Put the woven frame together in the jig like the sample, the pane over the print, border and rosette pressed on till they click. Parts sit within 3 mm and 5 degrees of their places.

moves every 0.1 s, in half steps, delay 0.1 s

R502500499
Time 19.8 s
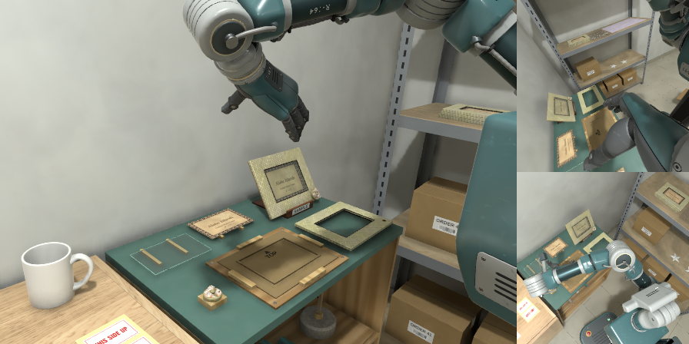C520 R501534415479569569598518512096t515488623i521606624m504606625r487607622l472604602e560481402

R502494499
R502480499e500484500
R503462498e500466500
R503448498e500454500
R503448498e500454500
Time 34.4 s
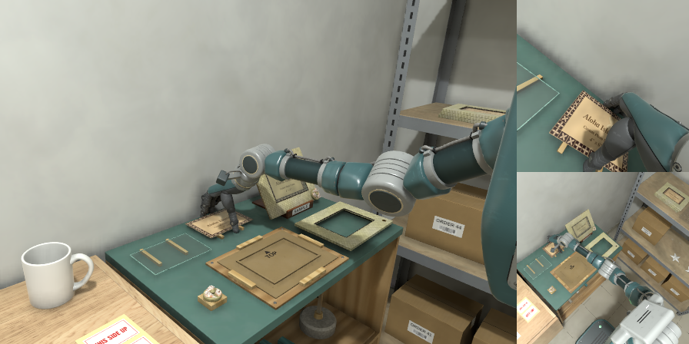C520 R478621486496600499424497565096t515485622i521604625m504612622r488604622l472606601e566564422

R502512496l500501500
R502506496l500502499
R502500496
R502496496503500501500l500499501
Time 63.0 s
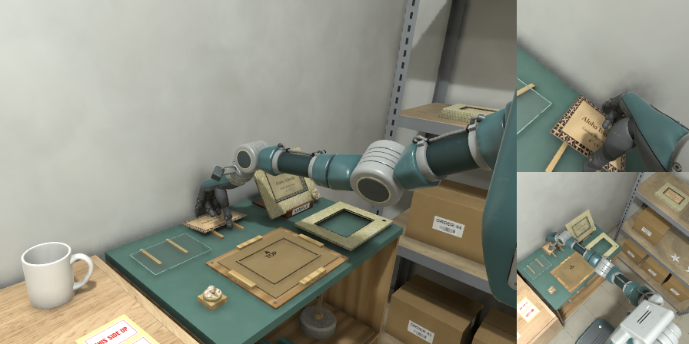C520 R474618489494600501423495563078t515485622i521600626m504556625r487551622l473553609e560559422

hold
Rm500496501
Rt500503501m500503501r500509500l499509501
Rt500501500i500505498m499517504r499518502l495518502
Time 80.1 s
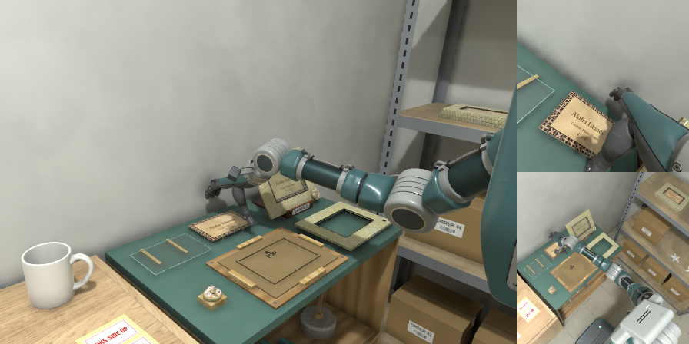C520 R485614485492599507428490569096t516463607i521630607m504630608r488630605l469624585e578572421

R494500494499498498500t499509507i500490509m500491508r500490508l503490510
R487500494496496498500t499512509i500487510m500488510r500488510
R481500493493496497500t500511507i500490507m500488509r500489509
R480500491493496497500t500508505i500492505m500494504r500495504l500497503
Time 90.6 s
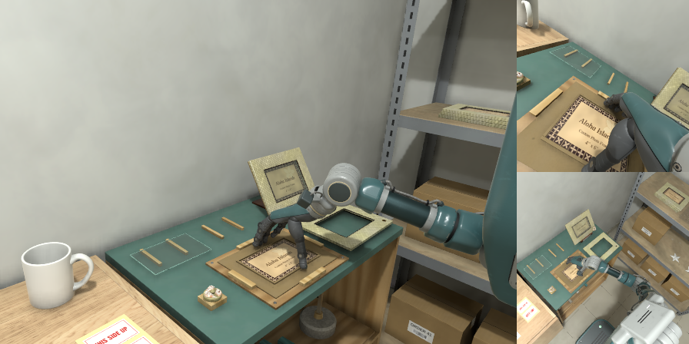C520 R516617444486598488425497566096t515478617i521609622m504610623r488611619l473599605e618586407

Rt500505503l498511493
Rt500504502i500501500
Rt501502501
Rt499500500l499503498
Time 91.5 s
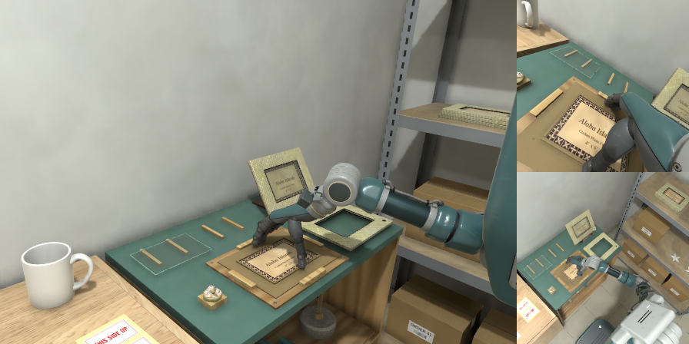C520 R515617444485598488425497566096t516482620i521611621m504611623r488612619l472608600e618586407

R496486498t500498499i500502499m500503499r500502499l500504497
R487472498l500504497
R473466498t500498499i500502499m500502499
R457472498502500499500
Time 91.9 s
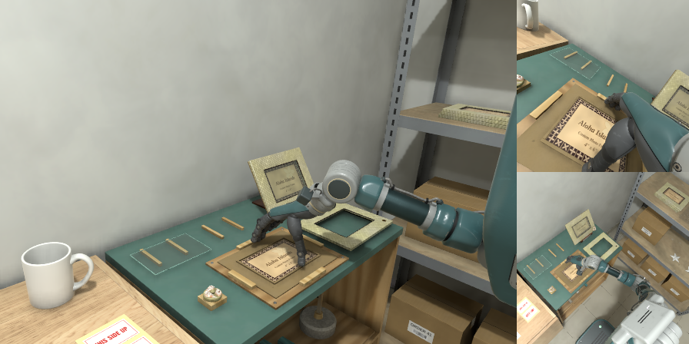C520 R515615445485598488425496566096t515481620i521612620m504613622r488614618l472609599e617585408

R432484500503500498500
R409496501507500496500
R396504498506500494500
R394504499506500494500
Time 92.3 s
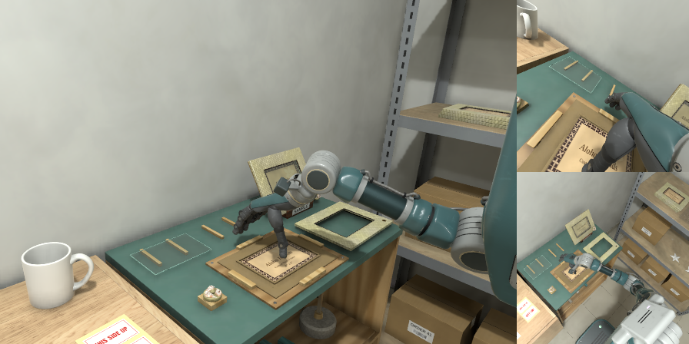C520 R499612445488599491425497565096t515480619i521613620m504614622r488614618l473609599e598586410

R395502501507500496500
R395504501510500496500
R395504501509502495500
R395504501507502496500
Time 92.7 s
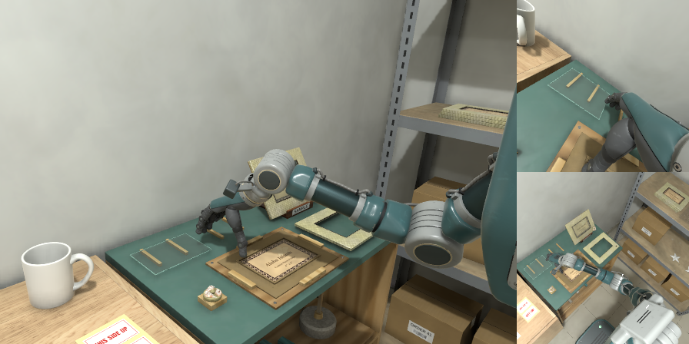C520 R478613445492600495424497565096t515480619i521613620m504614621r488614618l473609599e577582409

R400502501507500496500
R411504500505500497500
R434502500506500499500
R457502498
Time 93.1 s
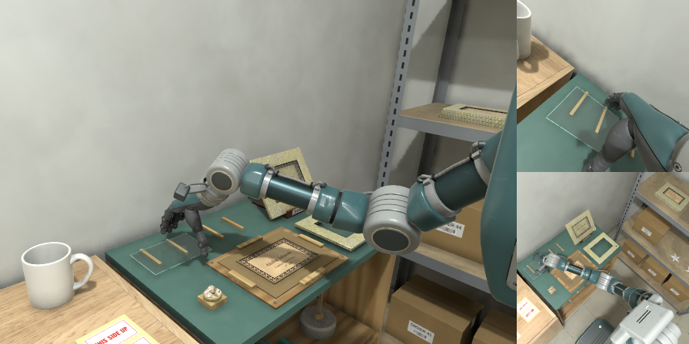C520 R458614446495600498424498565096t515480619i521613620m504614621r488614618l473609599e558574407

R478500499
R490498499500502500500
hold
hold
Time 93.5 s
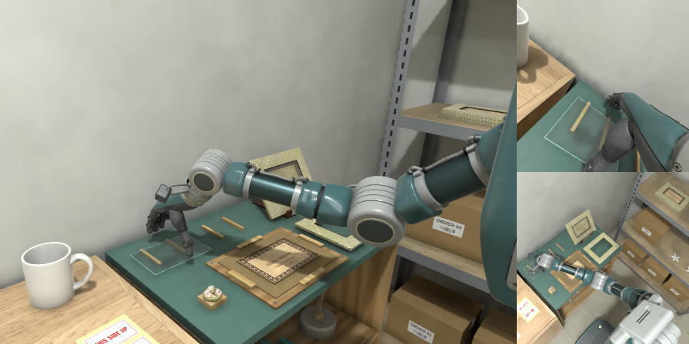C520 R454614446496600499425497566096t515480619i521613620m504614621r488614618l473609599e555572407

hold
R502510496
R501522495
R501528495
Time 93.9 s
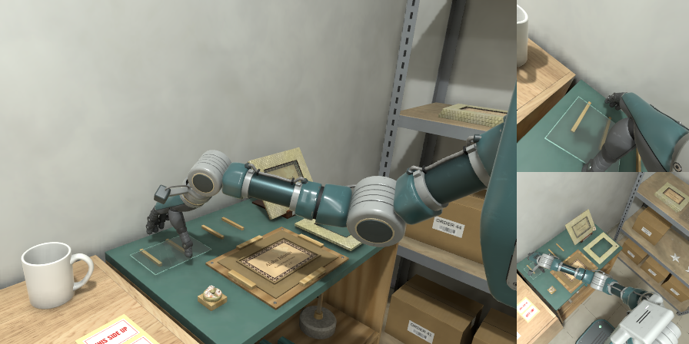C520 R454616445495600499425497566096t515480619i521613620m504614621r488614618l473609599e555572406

R501524495503500501500
R502520496
R501518497
R499514498
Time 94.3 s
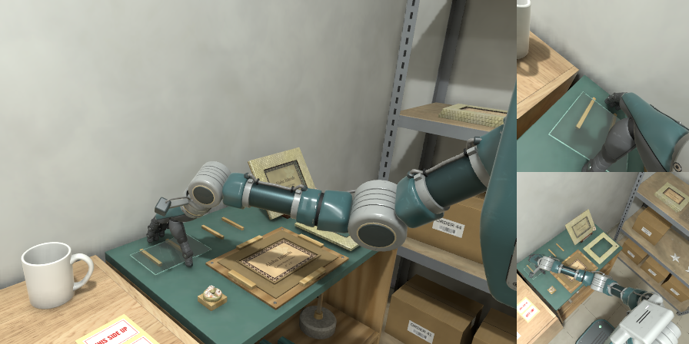C520 R454621445495600500425496566096t515480619i521613620m504614621r488614618l473609599e555573405

R501512497
R502512496t500501500
hold
Rt500502500
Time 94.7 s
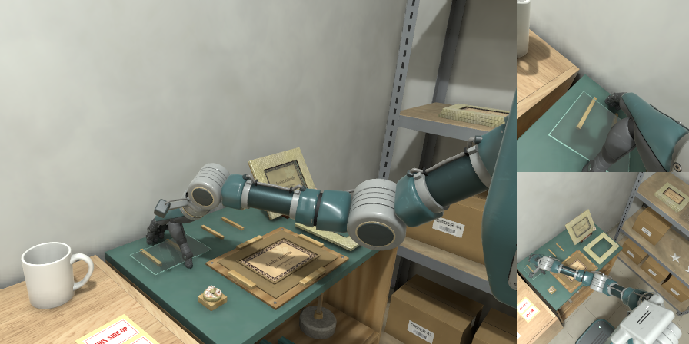C520 R454621445496600500425497566096t515479618i521613620m504614621r488614618l473609599e555572405

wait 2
R503502498t501503501l499502498
R503496498t501503502i500497502m500496502r500496502l499493504
Rt500504503i500494503m500494503r500494503l500492505
R501496497t500505503i500494504m500494503
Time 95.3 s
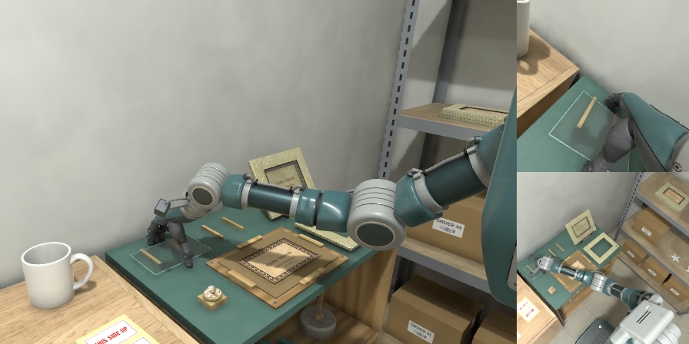C520 R454621445496600500425497566096t515480619i521611622m504611623r488611619l472601604e555573405

Rt500506503i500494503m500494502r500495502l500496502
Rt500507503i500496502m500495501r500496501l499495503
Ri500496502m500495501r500496501l499495502
Rt500507503i500496501r500494500l500496502
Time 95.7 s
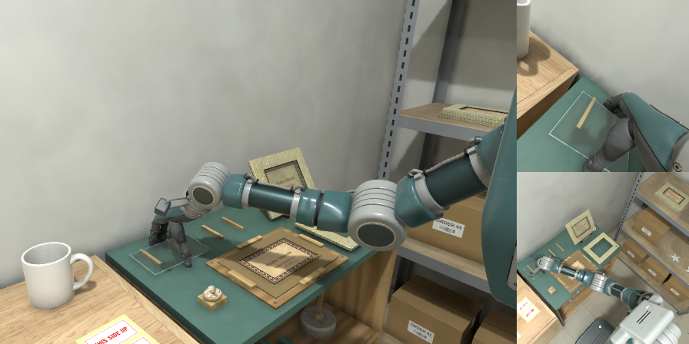C520 R454620445495600500425496566096t515484621i521604625m504605625r488606621l472594607e555573405

Ri500495501m500494501r500499500l500497501
Rt500503501i500495500m500495500l500493502
Ri500499500m500495500l500492501
Rm500495500l500493500
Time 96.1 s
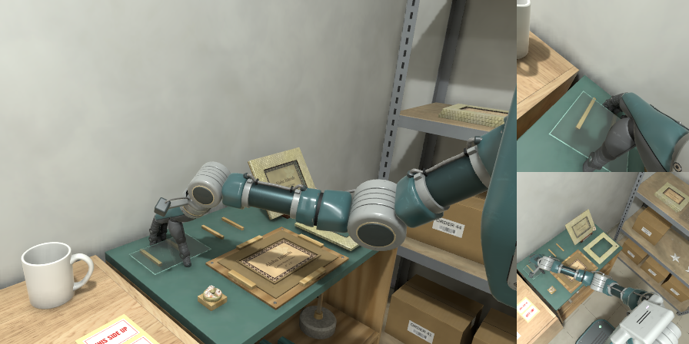C520 R454620445495600500425496566096t515484622i521601625m504601625r488605621l472586609e555573405

Rm500495500l500496500
Rt500504501i500497500m500499500r500499501l500509499
Rl500512498
hold
Ri500499501r499500500
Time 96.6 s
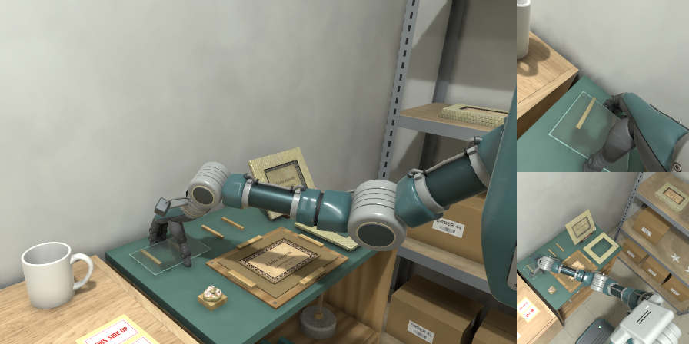C520 R454620445495600501425496566096t515484622i521600625m504600625r488605622l472594608e555573405

hold
hold
hold
R501510497
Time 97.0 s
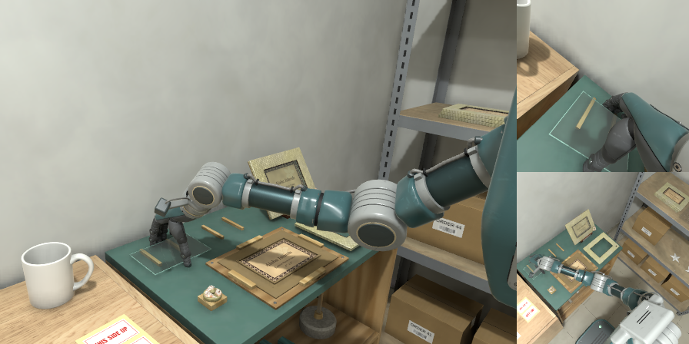C520 R454620445495600500425496566096t515485622i521601625m504600625r487606622l472594608e555573405

R501514497
R501516497
R502514499
R503508498
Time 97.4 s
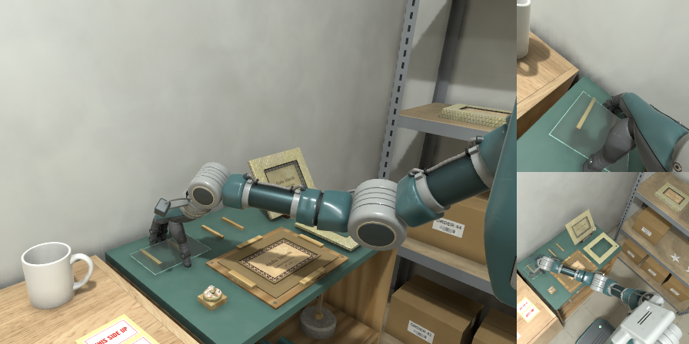C520 R454620445495600501425496566096t515484622i521601625m504599625r487605622l472594608e555573405

R503502498
R502498496
R502494496
R501492497
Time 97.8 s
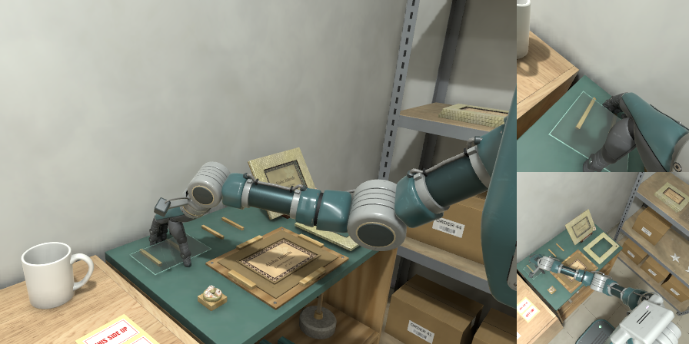C520 R454620445495600500425496566096t515485622i521601625m504600625r487606622l472594608e555573405

R501488497
R501484497e499492510
R501482497
hold
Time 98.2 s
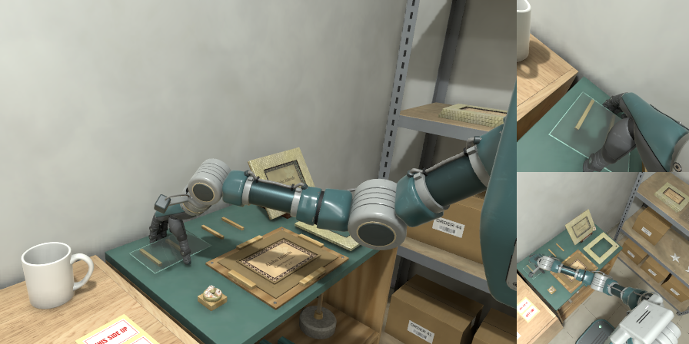C520 R454617445495600501425496566096t515486622i521601625m504600625r487605622l472594608e556572406

R501494497
hold
hold
hold
R512488497
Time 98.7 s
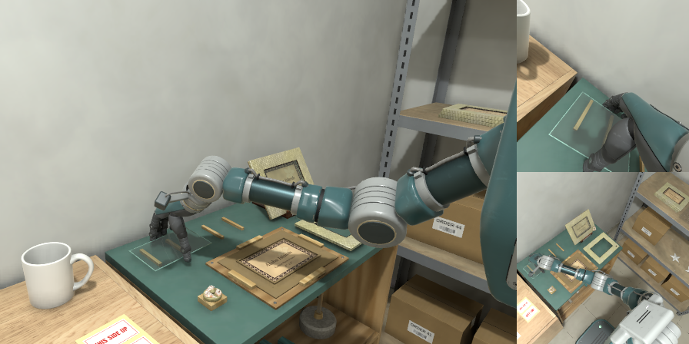C520 R454617445495600500425496566096t515486622i521601625m504600625r487605622l472594608e556572406

R530478496
R555474494498500501500
R574480495495500503500e573530523
R596490495493500504500e597534525
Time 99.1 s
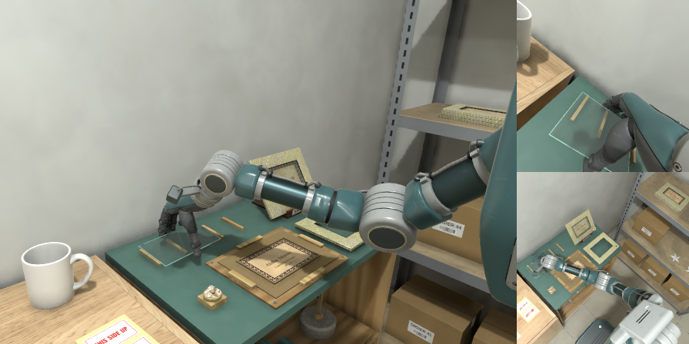C520 R463613445494600499425496566096t515486622i521601625m504600625r487605622l472594608e566577409

R609498494491500505500e610534519
R616502495493500507500
R616502495493500507500
R616502495491500505500
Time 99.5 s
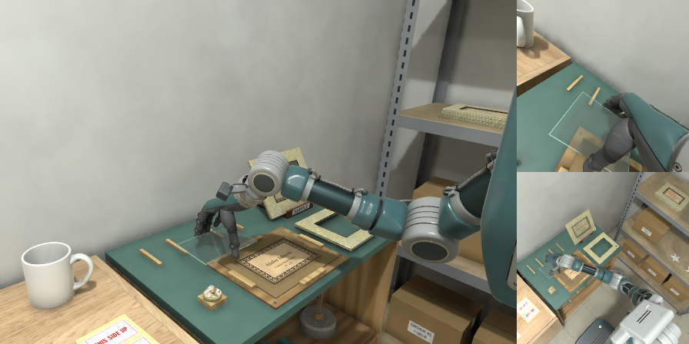C520 R486613445489599495425495566096t515486622i521601625m504600625r487605622l472594608e589584411

R616502495490500506500
R612502495490500506500
R603502496493500507500
R580502496495500503500
